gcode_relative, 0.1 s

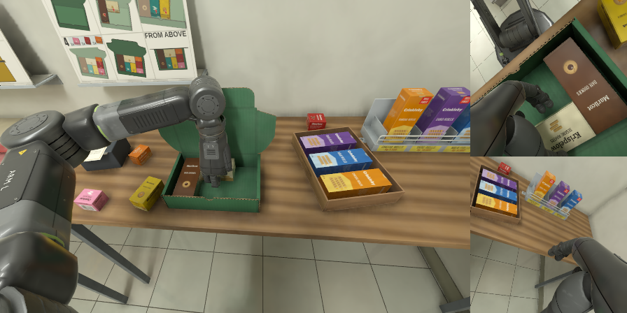R 264 -284 290, 0 0 -100, 100 0 0, 96, tips 15 -12 123, 23 106 124, 6 106 125, -10 40 67, -22 39 61. L 467 278 60, 52 19 -83, 78 28 56, 64, tips 15 -7 124, 24 -87 126, 7 -87 126, -10 -40 66, -21 -39 60. Base. Head 26 36. Camera 152 37 470, 63 35 -70, 43 -90 -7

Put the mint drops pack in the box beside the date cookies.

T2 G91 G1 X-0.2 Y0.2 Z13.0 A0.0 B0.0 C0.0 S64.8
